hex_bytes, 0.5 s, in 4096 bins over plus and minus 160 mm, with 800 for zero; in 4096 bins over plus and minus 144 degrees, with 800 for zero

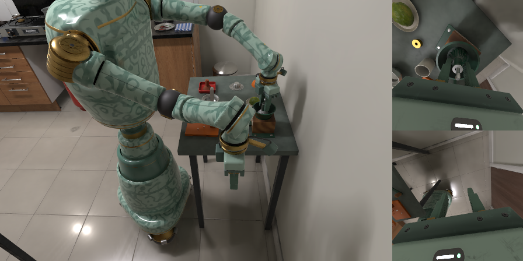R 60 554 415, 1 100 -2, -10 -2 -99, 46. L 244 660 864, 0 100 0, 33 0 -94, 29. Base. Camera 1546, -5 67 74, 100 8 0

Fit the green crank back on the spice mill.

8008008008008008009437F880252080080080095E800800800
